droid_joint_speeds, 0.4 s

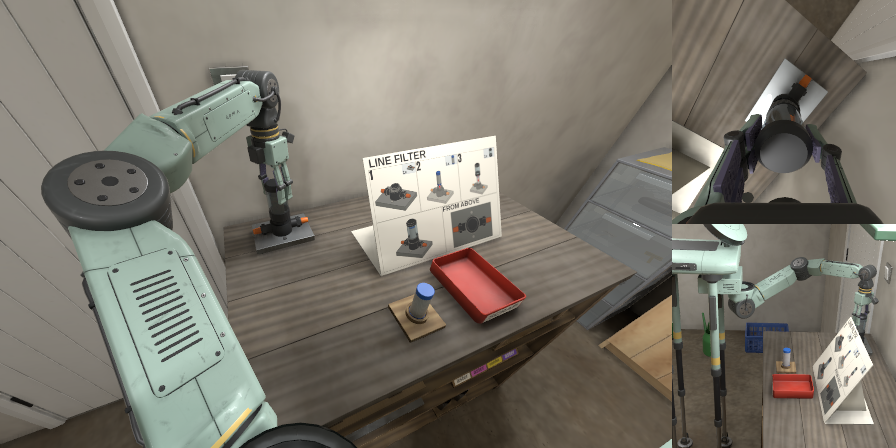R joints -27 118 97 65 -118 -96 -163, 825 -82 160, 0 1 -100, 82 58 0, 54. Torso joints 618. Base. Head -21 39. Camera 236 -31 509, 73 -28 -63, -36 -93 0

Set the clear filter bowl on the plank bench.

[0.04, 0.05, -0.04, -0.13, -0.01, -0.12, 0.04, 0.62, 0.000, 0.000, 0.000, 0.000, 0.00, 0.00]
